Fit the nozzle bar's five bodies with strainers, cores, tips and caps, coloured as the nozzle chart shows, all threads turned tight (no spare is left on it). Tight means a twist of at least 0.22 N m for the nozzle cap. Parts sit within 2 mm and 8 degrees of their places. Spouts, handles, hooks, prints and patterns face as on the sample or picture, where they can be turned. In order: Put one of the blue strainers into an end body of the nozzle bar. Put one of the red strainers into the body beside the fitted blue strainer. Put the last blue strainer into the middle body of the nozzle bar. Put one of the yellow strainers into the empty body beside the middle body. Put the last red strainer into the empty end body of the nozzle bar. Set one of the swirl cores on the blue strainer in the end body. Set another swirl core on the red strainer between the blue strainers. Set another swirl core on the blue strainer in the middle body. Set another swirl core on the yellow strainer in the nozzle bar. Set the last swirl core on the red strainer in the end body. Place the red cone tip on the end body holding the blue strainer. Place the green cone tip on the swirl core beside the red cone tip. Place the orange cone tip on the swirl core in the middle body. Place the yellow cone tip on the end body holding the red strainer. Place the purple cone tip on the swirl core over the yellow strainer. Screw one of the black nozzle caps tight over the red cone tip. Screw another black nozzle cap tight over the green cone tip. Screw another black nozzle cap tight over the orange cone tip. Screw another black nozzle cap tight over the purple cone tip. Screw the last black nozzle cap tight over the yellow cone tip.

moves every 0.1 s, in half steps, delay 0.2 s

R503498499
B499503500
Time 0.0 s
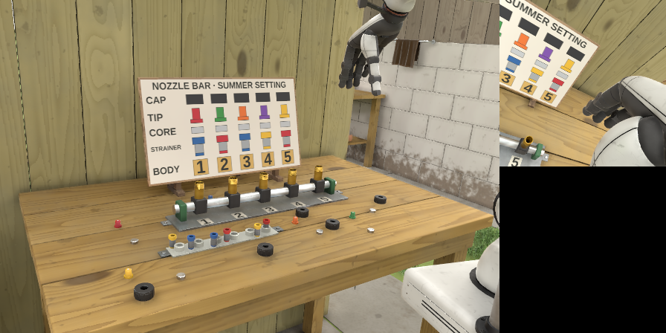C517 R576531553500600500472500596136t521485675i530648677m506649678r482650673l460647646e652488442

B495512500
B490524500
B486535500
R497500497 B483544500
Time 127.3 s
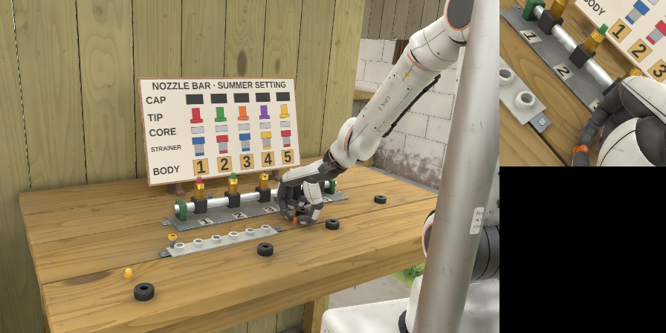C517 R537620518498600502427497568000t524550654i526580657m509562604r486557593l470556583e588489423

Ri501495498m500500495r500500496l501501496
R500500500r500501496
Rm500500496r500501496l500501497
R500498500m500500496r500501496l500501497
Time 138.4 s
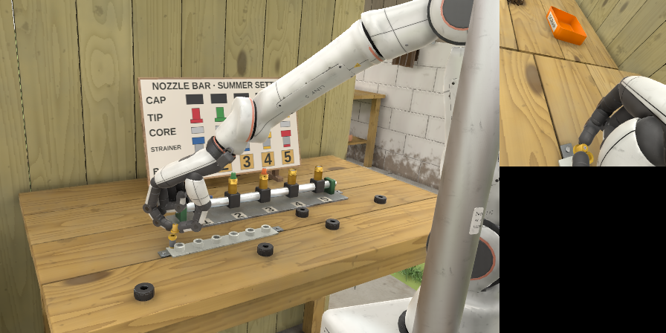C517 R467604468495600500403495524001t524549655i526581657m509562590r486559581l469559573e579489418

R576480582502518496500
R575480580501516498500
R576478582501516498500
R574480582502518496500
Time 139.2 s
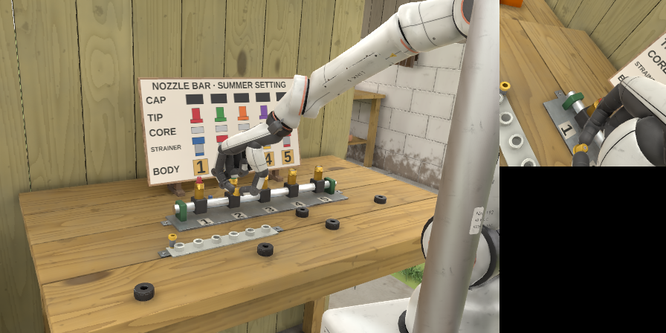C517 R499595504496600501413496549002t524549655i526581657m509564589r486561580l469559572e588488415

R574478582502518496500
R574478582502518496500
R572478581503518499500
R574478582503518499500
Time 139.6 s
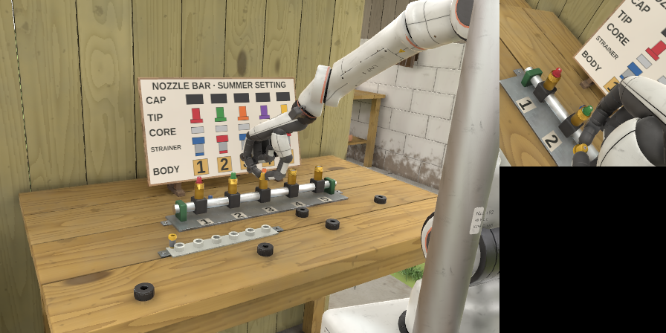C517 R515590522496600501420496560002t524549655i526581657m509564589r486561580l469559572e588488418

R576480582501518498500
R575480580501518498500
R575478580501518498500
R574478582503518499500
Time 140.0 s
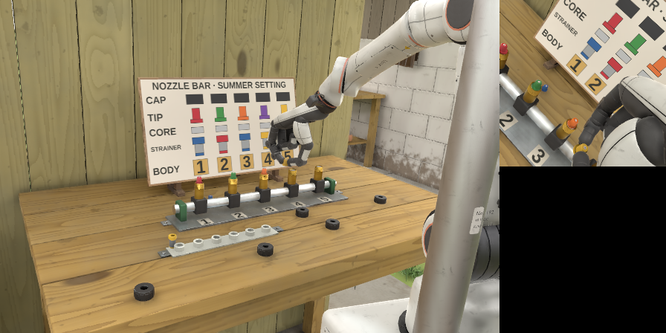C517 R531585539496600502429496570002t524549655i526581657m509564589r486561580l469559572e588489425

R570482580503518499500
R570492576501516498500
R565504571501516498500
R550512556503512499500
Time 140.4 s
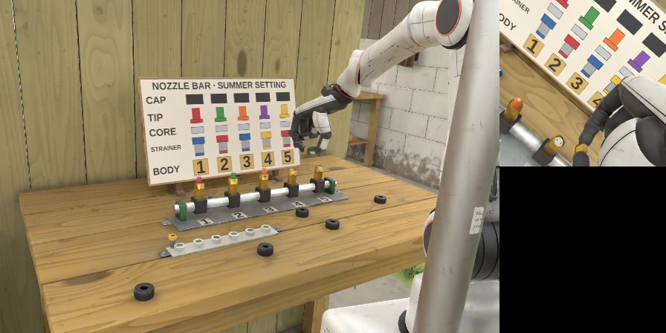C517 R549581560497600502440496580002t524549655i526581657m509564589r486561580l469559572e589492437

R536512539503508499500
R518506519
R505502504503502499500
hold
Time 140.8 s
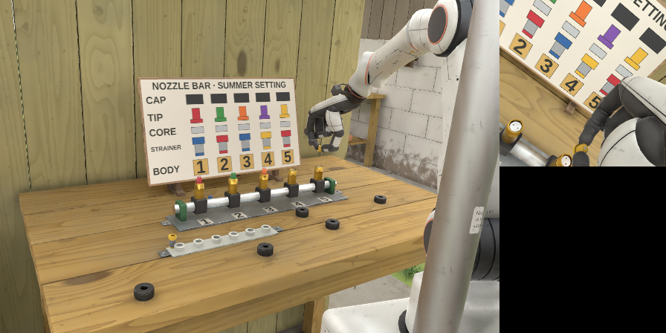C517 R559583570497600502447497584002t524549655i526581657m509564589r486561580l469559572e590494443

hold
hold
hold
R500498496
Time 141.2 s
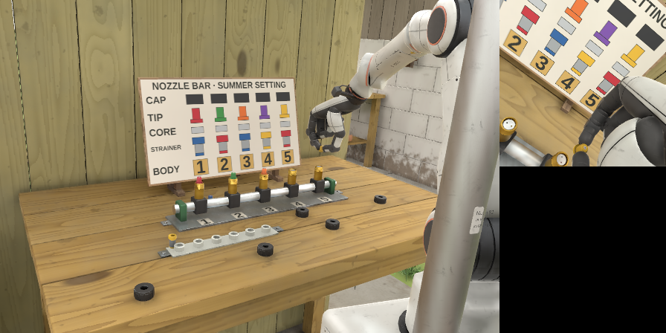C517 R559584571497600503447496585002t524549655i526581657m509564589r486561580l469559572e590494444

hold
R500498496
hold
hold
R500508500
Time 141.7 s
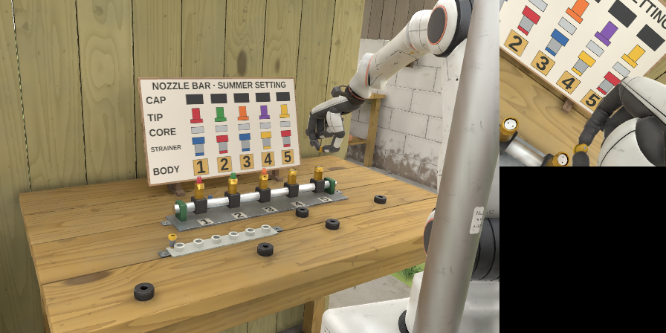C517 R559584570497600503447496585002t524549655i526581657m509564589r486561580l469559572e590494443

R497522501
R497532501
R498532499
R499530497
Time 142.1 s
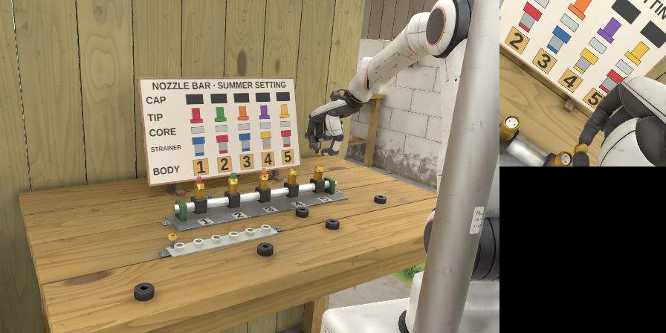C517 R559587571497600503447496585002t524549655i526581657m509564589r486561580l469559572e590494444

R501526498
R501520498
R501514498t501506497i501495498
R501508498t500502499i500498499
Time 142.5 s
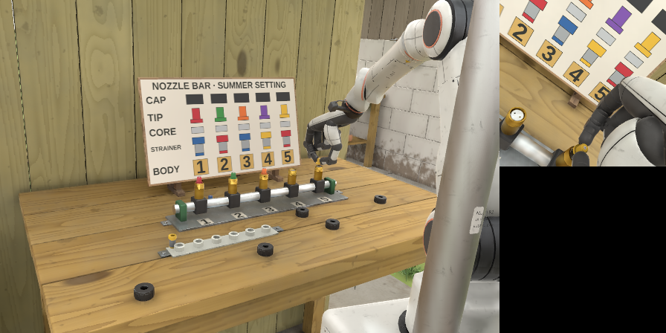C517 R558594571497600503447496585002t524549655i526581657m509564589r486561580l469559572e589495446

Rt500499500i500501500
Rt500498500
Rt500497500i500503500
Rt500497500i500503500
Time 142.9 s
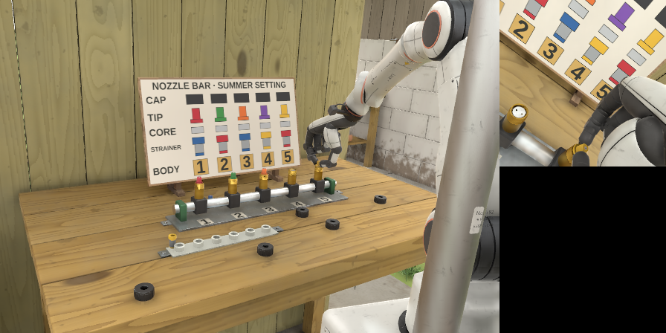C517 R558595571497600503447496585002t524549654i526581657m509564589r486561580l469559572e589496447

Ri499505500m500499503r500499502l500499502
Rt501500500m500499508r500498506
Rt500501500m500497510r500498505l501497507
Rm500499510r500498509l501498505
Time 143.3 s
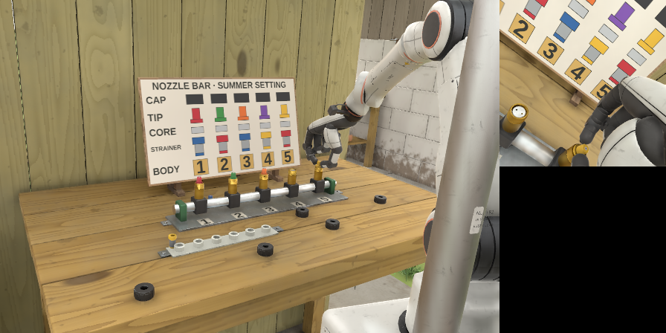C517 R558595571497600503447496585007t524546654i525585657m509563591r486560581l469559573e589496447

Rm500500503l502497505
Rm500500503r500499507l501499506
Rm500500503r500500503
Rm500500503r500500503
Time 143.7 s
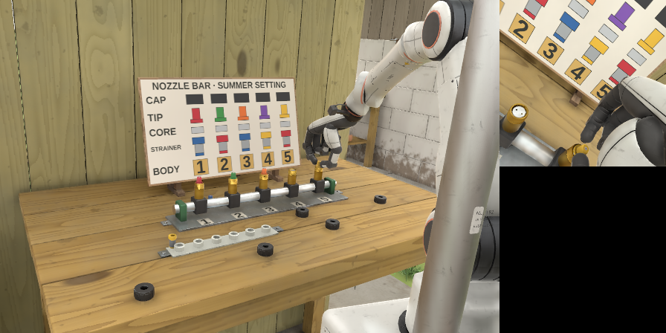C517 R558595571497600503447496585007t524547654i525587657m509561600r486558590l470555580e589496447

R503498499m500501503
Rm500501503l500500501
hold
hold
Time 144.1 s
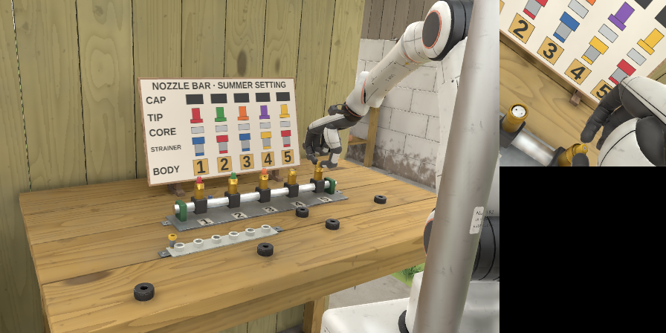C517 R558595571497600503447496585007t524547654i525587657m509562605r486557594l470555584e589496447

R501482498t500497500i500502499
R502464494
R504448485503494499500
R511446470504488495500i500501500
R519462445505480493500
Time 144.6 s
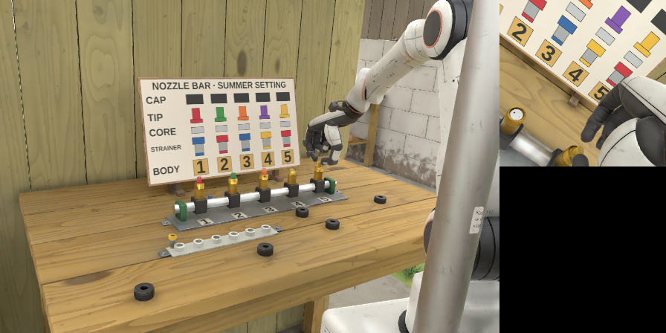C517 R559591570497600503447496585010t524544654i525589656m509562606r486557594l470555585e590494444

R529482423506472492500
R533498412506468492500
R532506409506466492500
R532510414505468493500
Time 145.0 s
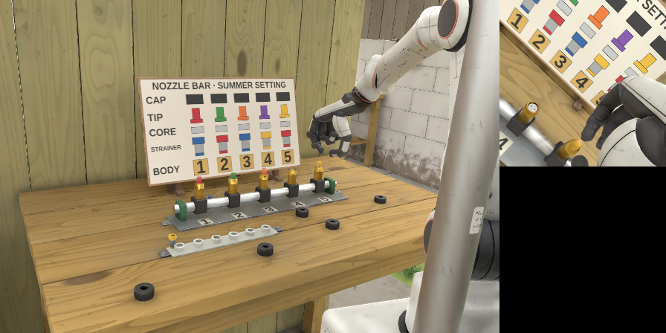C517 R563584560501600508435495576011t524544654i525589656m509562606r486557594l470555585e591491434

R531510417505470493500
R526508429502474494500
R521508440502478494500
R516506457502484496500
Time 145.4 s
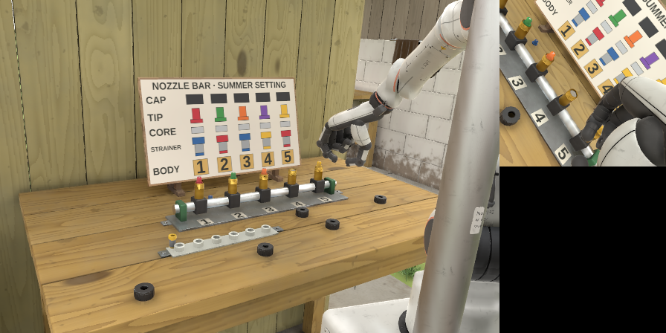C517 R570586540505599516417495556011t524543655i525589656m509562606r486557594l470555585e592488417

R513504471499490497500
R506502485498494499500
hold
hold
